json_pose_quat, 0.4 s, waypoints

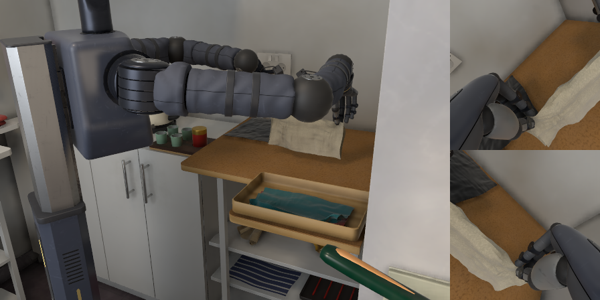R 691 -160 1012, 11 4 -99, 78 61 12, 0, tips 14 41 124, 21 52 126, 4 52 126, -13 47 121, -28 49 109. L 600 13 1012, 13 -1 -99, -96 -25 -12, 0, tips 13 -39 125, 21 -52 126, 4 -51 125, -12 -47 122, -27 -49 110. Base. Camera -234 -1037 1421, 48 80 -37, 85 -52 -3
{"right": {"position": [0.691, -0.160, 1.012], "rotation": [0.042, 0.438, 0.897, 0.045], "gripper": 0.000, "thumb": [0.014, 0.041, 0.124], "index": [0.021, 0.052, 0.126], "middle": [0.004, 0.052, 0.126], "ring": [-0.013, 0.047, 0.121], "little": [-0.028, 0.049, 0.109]}, "left": {"position": [0.600, 0.013, 1.012], "rotation": [0.037, -0.790, 0.610, -0.053], "gripper": 0.000, "thumb": [0.013, -0.039, 0.125], "index": [0.021, -0.052, 0.126], "middle": [0.004, -0.051, 0.125], "ring": [-0.012, -0.047, 0.122], "little": [-0.027, -0.049, 0.110]}, "base": [0.000, 0.000, 0.000]}

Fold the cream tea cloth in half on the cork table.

{"right": {"position": [0.708, -0.110, 1.012], "rotation": [0.041, 0.436, 0.898, 0.046], "thumb": [0.017, 0.059, 0.118], "index": [0.020, 0.039, 0.121], "middle": [0.005, 0.046, 0.123], "little": [-0.027, 0.050, 0.109]}, "left": {"position": [0.605, 0.056, 1.012], "rotation": [0.037, -0.791, 0.608, -0.052], "thumb": [0.016, -0.060, 0.118], "index": [0.021, -0.042, 0.122], "middle": [0.005, -0.047, 0.124]}, "base": [-0.006, 0.000, -0.070]}
